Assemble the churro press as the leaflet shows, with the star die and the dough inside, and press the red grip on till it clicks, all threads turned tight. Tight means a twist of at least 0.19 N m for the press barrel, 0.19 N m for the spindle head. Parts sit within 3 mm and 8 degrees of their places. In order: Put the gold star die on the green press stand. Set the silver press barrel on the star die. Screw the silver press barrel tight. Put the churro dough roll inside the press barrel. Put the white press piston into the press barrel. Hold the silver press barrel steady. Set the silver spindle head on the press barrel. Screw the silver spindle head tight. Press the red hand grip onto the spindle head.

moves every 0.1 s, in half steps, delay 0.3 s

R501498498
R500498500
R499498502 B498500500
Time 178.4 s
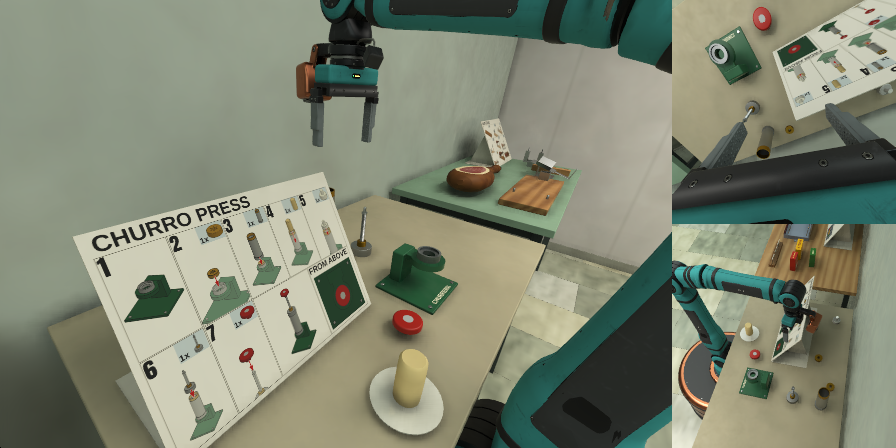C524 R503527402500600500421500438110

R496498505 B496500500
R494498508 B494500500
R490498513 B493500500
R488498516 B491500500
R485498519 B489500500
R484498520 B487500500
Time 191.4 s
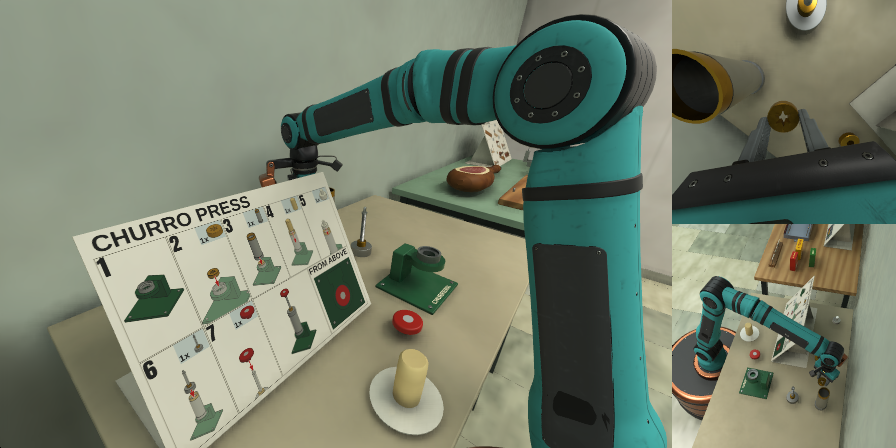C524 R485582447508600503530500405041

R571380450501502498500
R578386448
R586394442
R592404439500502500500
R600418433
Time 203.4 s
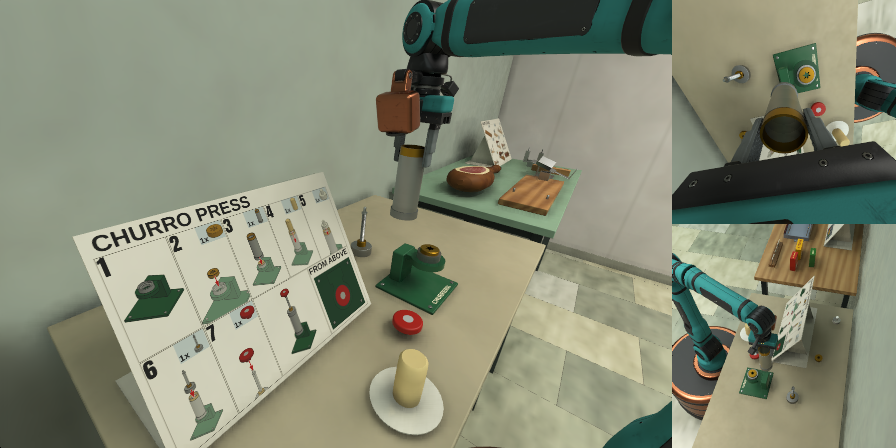C524 R544538407499600500578501437053

R517544492
R506538495502498499500
R503532498
R502530499
R502518499
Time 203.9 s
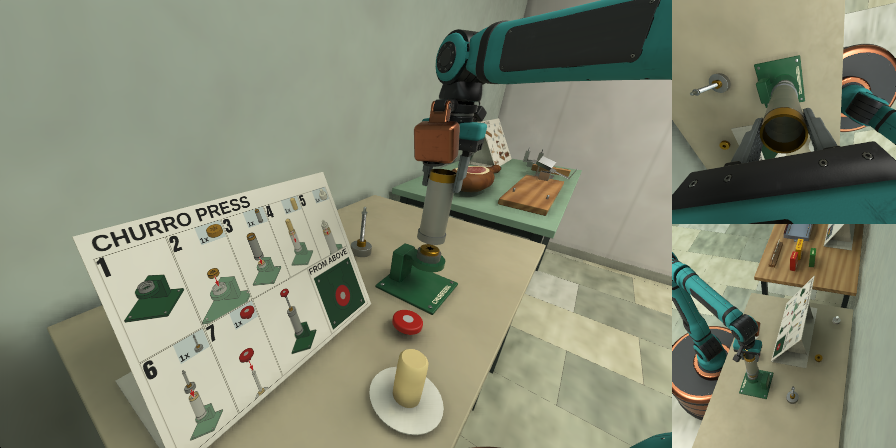C524 R555549403500600500580500440053

hold
R500500497
hold
hold
hold
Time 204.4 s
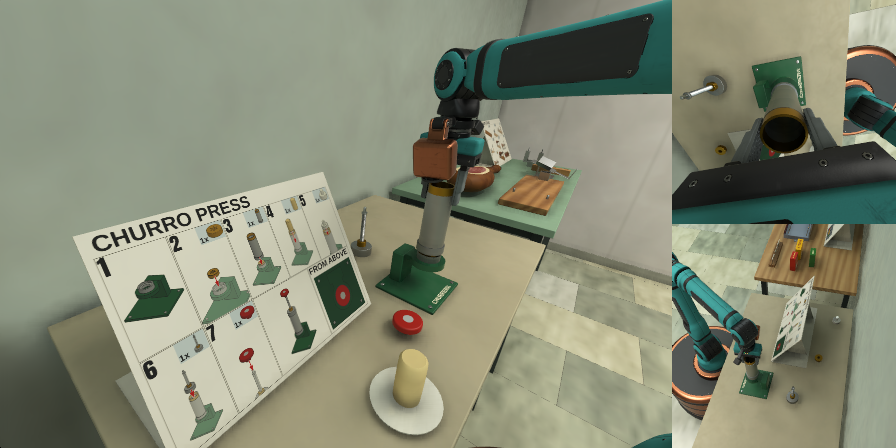C524 R555554403500600501580500441053

hold
R500498497
hold
R502500496
R502500496
R500504497
R500508497
R500510500
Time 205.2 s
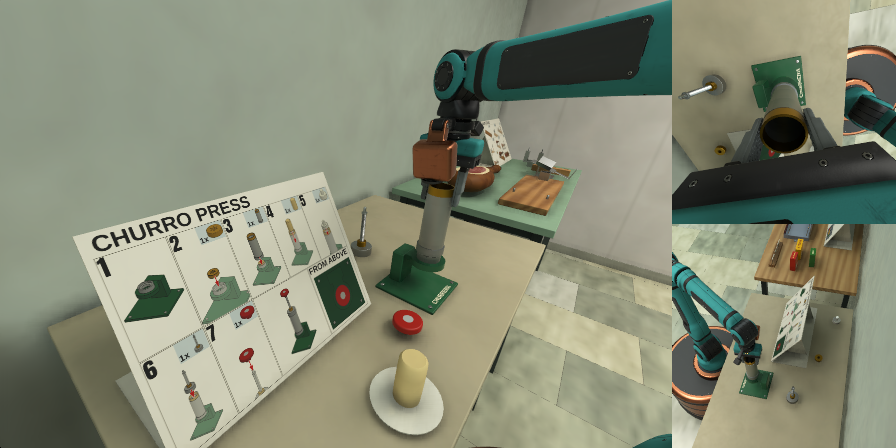C524 R555555403500600500580500441053

R502510499
R502506499
hold
hold
R500500497500544500500
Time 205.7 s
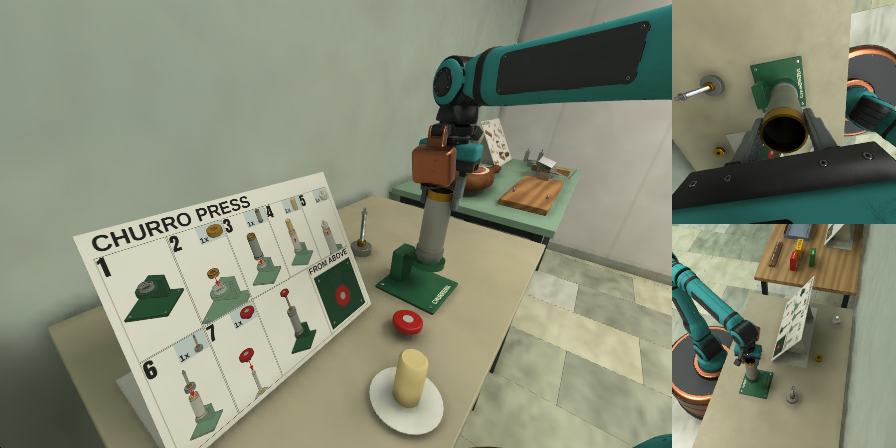C524 R555557403500600500580500441053

R500500497500586500500
R500500497500622500500
R500500497500632500500
R501500498500636500500
R501500498500636500500
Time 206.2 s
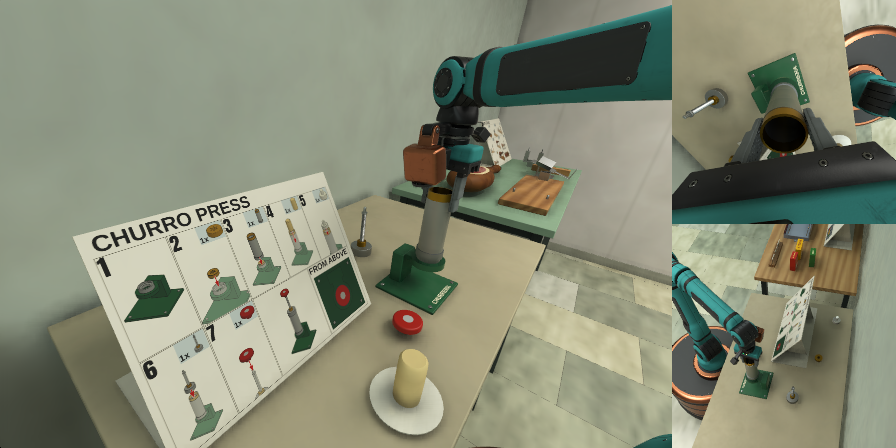C524 R555557403500600500561500421053

R500500500500638500500
R500500500500636500500
R500500500500638500500
R500500500501636502500
R500500500501636502500
